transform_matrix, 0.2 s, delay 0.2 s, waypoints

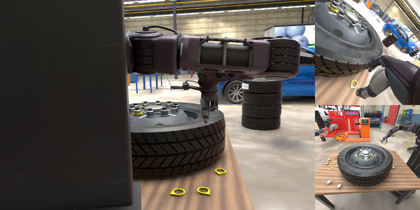R 343 -387 247, -1 0 -100, 96 -27 -1, 55, tips 13 6 105, 20 73 105, 6 73 105, -8 34 55, -18 33 50. Base. Camera -573 -140 463, 98 -7 -17, -8 -100 -3
matrix: 0.274 0.962 -0.008 0.343 0.962 -0.274 -0.001 -0.387 -0.003 -0.007 -1.000 0.247; gripper: 0.055; thumb: 0.013 0.006 0.105; index: 0.020 0.073 0.105; middle: 0.006 0.073 0.105; ring: -0.008 0.034 0.055; little: -0.018 0.033 0.050
base: 0.000 0.000 0.000

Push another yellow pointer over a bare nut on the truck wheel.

matrix: 0.554 0.833 -0.007 0.296 0.833 -0.554 0.002 -0.372 -0.002 -0.007 -1.000 0.180; little: -0.017 0.033 0.050
base: 0.000 -0.001 0.000
